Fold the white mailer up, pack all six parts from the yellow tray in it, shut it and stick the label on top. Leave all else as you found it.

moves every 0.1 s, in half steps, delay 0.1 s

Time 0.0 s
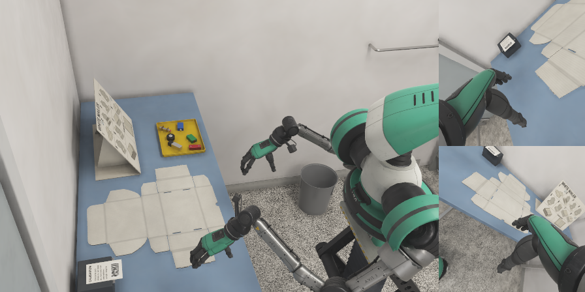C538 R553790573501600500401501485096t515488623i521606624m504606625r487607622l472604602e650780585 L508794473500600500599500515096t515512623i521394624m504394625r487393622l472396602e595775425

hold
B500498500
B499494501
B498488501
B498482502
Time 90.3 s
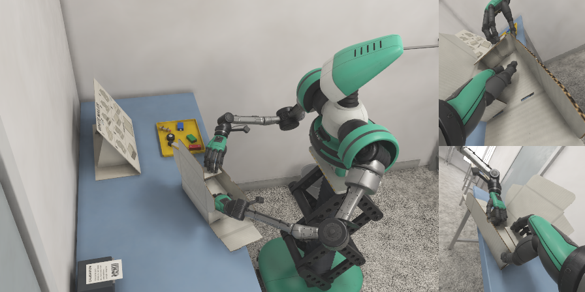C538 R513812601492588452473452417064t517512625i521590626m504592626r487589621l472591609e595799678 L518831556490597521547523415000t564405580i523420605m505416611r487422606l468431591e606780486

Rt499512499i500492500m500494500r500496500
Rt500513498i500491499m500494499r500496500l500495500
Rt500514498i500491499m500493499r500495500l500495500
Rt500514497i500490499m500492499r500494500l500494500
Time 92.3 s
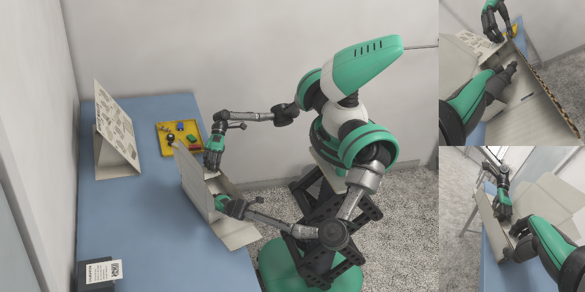C538 R512812603495594467485467407038t517522624i521574625m505576625r487575622l473576610e587795679 L518831555490597521547523415000t564405580i523420605m505415611r487422606l468431591e606780486

R469506506510464499500t498490499i500506500m499506500r500506500l500507500
R467506496504460499500t499497500i500502500m499502500r500502500l500503500
R465508487503458500500t498491500i500508500m499508500r500508500l500508500
R465506479500456500500t497496500i500504500m500504501r500504500l500503499 Lm500504502
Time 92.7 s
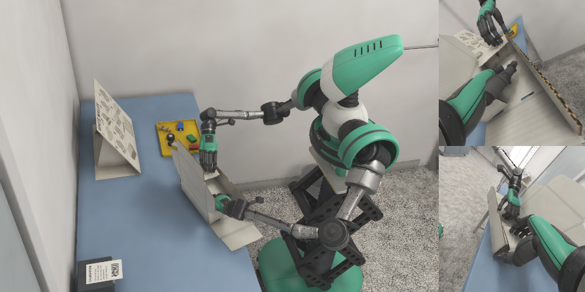C538 R507813604503596472509472404055t516511624i521580625m504582625r487581622l472583610e575790675 L518831555490597521548523415000t564405580i523420605m504415611r487422606l468431591e606780486

R467506476499458499500t500498500i500503500m500504501r500503500l500502499
R473504473503464500500t500503500i500498500m500499501r500498500
R477508475510472504500i500498500m500497500l500500499
R483512477516480507500t500505500i500496500m500495500r500496500l499502499
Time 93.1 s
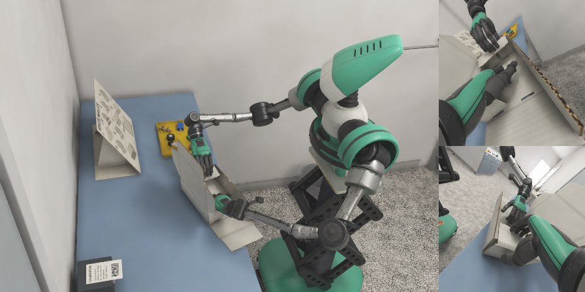C538 R501814599510596474536472411060t515509624i521583625m504586626r487584622l473584611e561784663 L518831555490597521547523415000t564405580i523420605m504416611r487422606l468431591e606780486

R486516480520486508500m500495500l499503498
R489520486525492511500t500504500i500495500m500495500r500495500l499499498 Lm501504502
R493524490530496513500t501500500i500499500m499500500r500496500l499497498
R496526496528500514500t501506500i500497500m500499500
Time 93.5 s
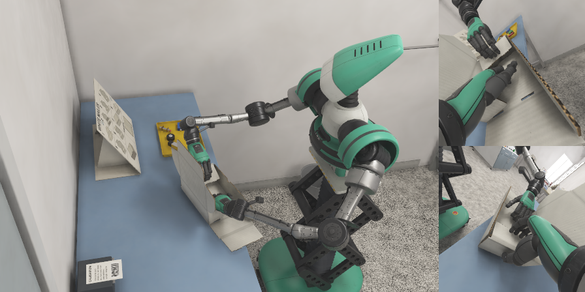C538 R499817596505599490546488412052t515514624i521579625m504582625r487579622l473581611e555779656 L518831555490597521548523415000t564405580i523420605m505416611r487422606l468431591e606780486

R497526500523502511500
R497526503514502508500t500507500i500496500m500497500r500499500l500498500
R496528504510500504500t500506499i500496500m500496500l500497500
R494526506511496506500t500505499i500495500m500496500r500499500l500496500
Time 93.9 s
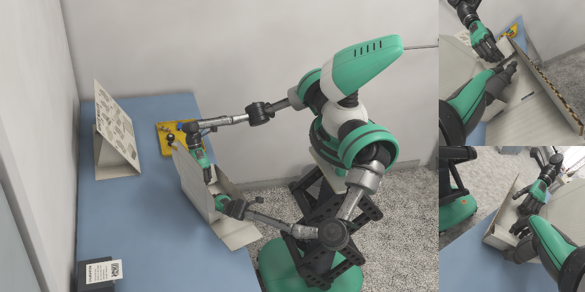C538 R498822597498600504546504411044t516520624i521577625m504581625r487577622l473578609e555779656 L518831555490597521548523415000t564405580i523420605m505416611r487422606l468431591e606780486

R494522506517494508500t500504499i500495499m500496499l500496500
R493514507507494504500t500503500i500495500r500499500l500496500
R493502510482498490500t500503500i500496500m500497500
R492494511460500477500m500498500r500499500l500498500
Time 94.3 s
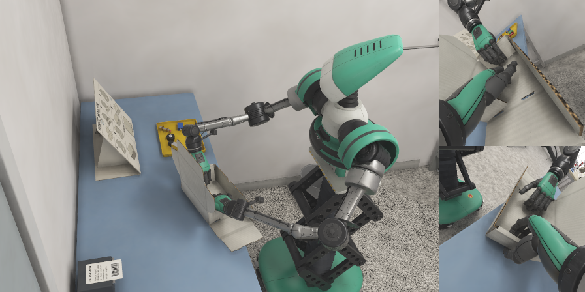C538 R497825598495599509549510413035t516525624i521573625m504576625r487577622l472573609e555779655 L518831555490597521548523415000t564405580i523420605m505416611r487422606l468431591e606780486

R492492511452500475500t500503499i500495499m500497500r500499500l500498500
R492490511452500475500t500503499i500494499m500497500r500499500l500498500
R492492511456500476500t500504499i500494499r500499500l500498500
R494494506470500485500t500504499i500494499m500498499r500498500l500499500
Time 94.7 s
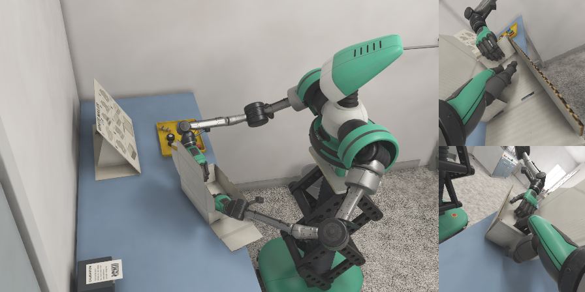C538 R497823599513596476547472416030t516528623i521572625m504573625r487576622l472571609e554778653 L518831555490597521548523415000t564405580i523420605m505416611r487422606l468431591e606780486

R497498500501500501500t500505499i500494499m500498499
R500502497525500514500t500506499i500493499m500497500r500498500
R501504496537500520500t500505499r500498500
R501506496540500520500t500506499i499493499m500497500l500499500
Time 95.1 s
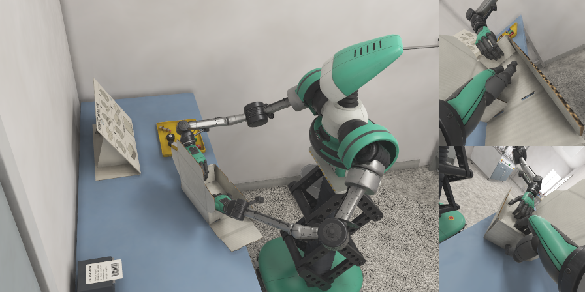C538 R497823600511597478547476415021t516533622i521568625m504571624r488573622l473571609e554777653 L518831555490597521548523415000t564405580i523420605m505416611r487422606l468431591e606780486

R503508492545500523500t500507499i499492499m500497500r500498500
R503510492548500525500t501508498i499491498m500496499r500498499
R503514492548502525500t501509497i500489497m500496499r500497499l500499500
R501516496541502521500t501512496m500496499
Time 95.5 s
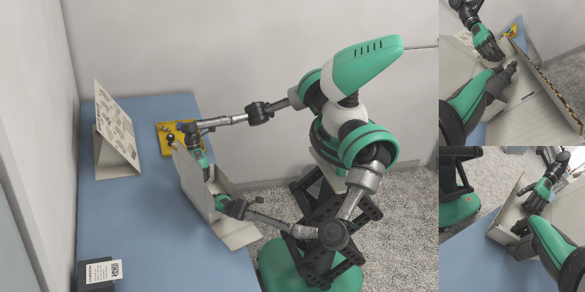C538 R497823599494599509549511413020t516533623i521567625m504569624r488571621l473570609e555778655 L518831555490597521548523415000t564405580i523420605m505415611r487422606l468431591e606780486

Rt501515495i500491498m500497500 Lm500504501
R494512506501500499500t501518494i500492499r500499500l500499500
R492506511477500486500t502520493r500499500
R493502513470500485500t502521493i500491499m500496500l500499500
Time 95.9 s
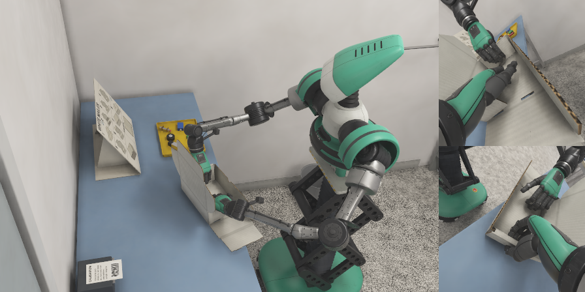C538 R497823598490598518548521415021t516531623i521566624m504569625r488569621l473569609e554778655 L518831555490597521548523415000t564405580i523420605m505415611r487422606l468431591e606780486

R494504508482500490500t502520493i499489498m500495499r500499500l500499500
Rt502520492i499485496m500492497r500498500 Lm500504502
Ri499483495m500491497l500499500
Rt502521491i500483495m500491497r500497500l500499500
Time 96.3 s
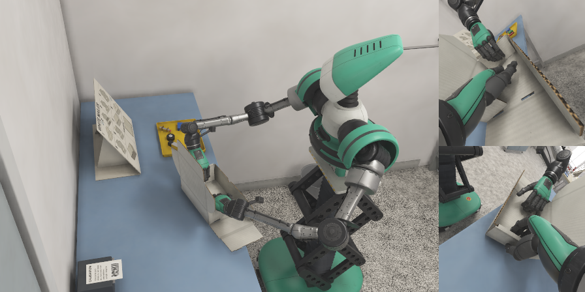C538 R497823599496600506549507413017t516535623i521567625m504568625r487568621l473568609e555778655 L518831555490597520548523415000t564405580i523420605m505416611r487422606l468431591e606780486

hold
Rt502523490i499485496r500498500l500498500
Rt503523490i499485496r500498500
Rt503524489m501494498r500497500 Lm501504502
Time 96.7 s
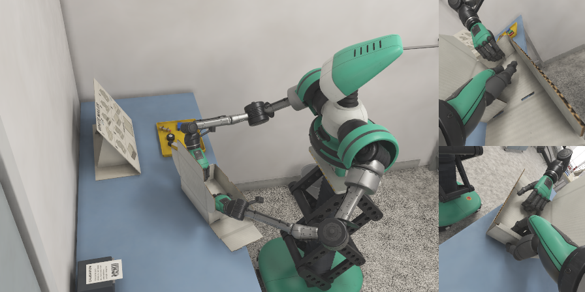C538 R496823600496600507548508413010t516538622i521562624m504564624r488565621l473566609e555778655 L518831555490597520547523415000t564405580i523420605m505416611r487422606l468431591e606780486

Rt503525489i500485495l500498500
Rt503526488i499484495m500494499r500497499
Rt503525488i499484494m500495499r500497499 Lm500502503
Rt503526486i499483493m500494498l500498500
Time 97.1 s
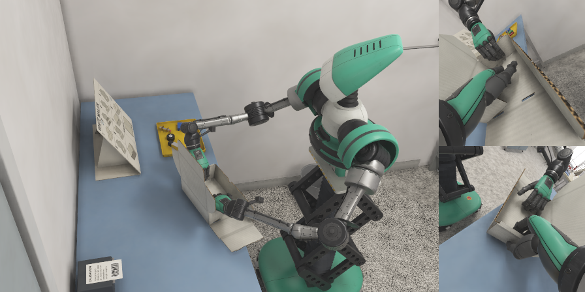C538 R496823600496600507548508413004t516541621i521560625m504561624r488562621l473564609e555778656 L518831555490597520548523415000t564405580i523420605m505417610r487422606l468431591e606780486

Rt504528485i499481493m500493498 Lm500501503
R499504490499498499500t502516493i500490497m500496499r500499500l500499500
R494510480499494499500t500502499i500499500m500499500r500501500l500501500 Lm500500503
R491514477501492501500t500506499i501496499r500501501l500496500
R493516482511496506500t501522491i499488496m500496499r500499500
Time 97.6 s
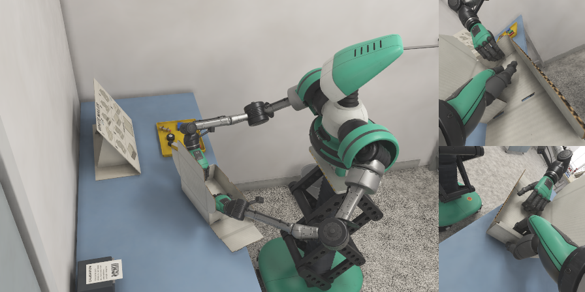C538 R496824599496600506551507414007t517538622i521559625m504560624r487562620l473563609e554778654 L518831555490597520548523415000t564405580i523420605m505418610r487422606l468431591e606780486

R494510492506498503500t504537480i499482492m500492497r501497499 Lm500499503
R496500499482500490500t504537479r501496499 Lm500498503
R493496504462500479500i500483492l500499500
R492494506453500473500t504535480i500482492m501493497
